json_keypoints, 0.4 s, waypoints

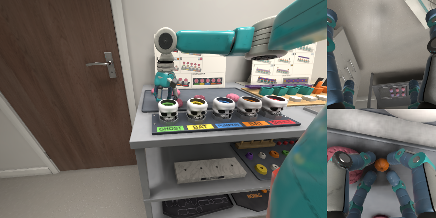R 442 -331 21, 0 0 -100, 94 34 0, 25, tips 0 -20 123, 19 0 122, 0 19 122, -19 0 122. L 396 370 265, 0 0 -100, 0 -100 0, 126, tips 0 73 123, 73 0 123, 0 -73 123, -73 0 123. Base. Head -41 29. Camera 145 -60 214, 66 -58 -48, -66 -75 0
{"right": {"points": [441.2, -330.6, 141.4, 420.3, -338.5, 21.3, 462.9, -323.1, 21.4], "thumb": [0.0, -19.8, 122.8], "index": [18.7, 0.0, 122.4], "middle": [0.0, 18.9, 122.3], "ring": [-19.0, 0.0, 122.1]}, "left": {"points": [396.5, 370.4, 385.1, 396.3, 297.2, 265.2, 396.1, 443.3, 265.1], "thumb": [0.0, 72.7, 123.1], "index": [72.8, 0.0, 123.1], "middle": [0.0, -72.8, 123.1], "ring": [-72.8, 0.0, 123.1]}, "base": [0.0, 0.0, 0.000], "head": [-0.722, 0.498]}

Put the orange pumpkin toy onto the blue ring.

{"right": {"points": [441.2, -330.0, 138.1, 426.4, -335.8, 18.0, 456.9, -324.7, 18.1], "thumb": [0.0, -12.3, 123.1], "index": [12.1, 0.0, 123.3], "middle": [0.0, 12.0, 123.3], "ring": [-13.3, 0.0, 123.0]}, "left": {"points": [396.1, 370.4, 385.2, 396.0, 297.3, 265.3, 395.9, 443.4, 265.2]}, "base": [-0.4, -0.1, 0.000]}
